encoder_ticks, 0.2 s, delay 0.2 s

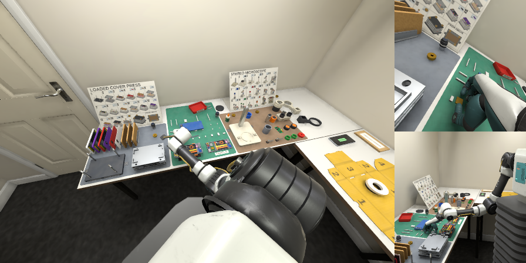R joints 11 12 79 -5 -53 39, 516 -353 783, 11 10 -99, 84 -54 4, 11, tips 17 28 106, 17 66 108, 6 44 74, -10 41 65, -22 40 58. Torso joints 405. Base. Head -47 49. Camera 49 -61 1505, 45 -48 -76, -73 -69 1
2170,2182,2952,1989,1445,2492,11,17,28,106,17,66,108,6,44,74,-10,41,65,-22,40,58,405,0,0,2048,1519,2602

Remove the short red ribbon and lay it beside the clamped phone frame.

2169,2183,2959,1991,1437,2491,12,17,29,106,18,65,108,6,44,74,-10,40,66,-22,39,59,405,0,0,2048,1519,2602
